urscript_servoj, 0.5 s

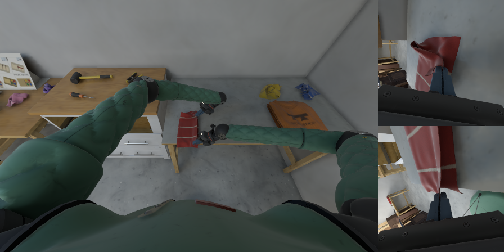R joints 52 51 -91 120 67 -33 67, 541 -42 832, 6 70 -71, 0 -71 -71, 2. L joints 76 -2 -112 63 74 -107 71, 786 -66 832, -7 71 -71, 0 -71 -71, 2. Torso joints 802. Base. Head 0 53. Camera 140 -5 1552, 60 0 -80, 0 -100 0
servoj([0.9033, 0.8906, -1.5900, 2.1011, 1.1619, -0.5755, 1.1618]) # right
rq_move(251) # right
servoj([1.3241, -0.0266, -1.9609, 1.1017, 1.2951, -1.8760, 1.2410]) # left
rq_move(251) # left
set_torso([0.802])
set_base([0.000, 0.000, 0.0000])
set_head([0.0001, 0.9192])

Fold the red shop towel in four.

servoj([0.8936, 0.8819, -1.5938, 2.0840, 1.1690, -0.5675, 1.1490]) # right
rq_move(224) # right
servoj([1.3132, -0.0313, -1.9625, 1.0908, 1.2897, -1.8719, 1.2387]) # left
rq_move(216) # left
set_base([0.000, 0.000, -0.0002])
set_head([-0.0013, 0.9187])
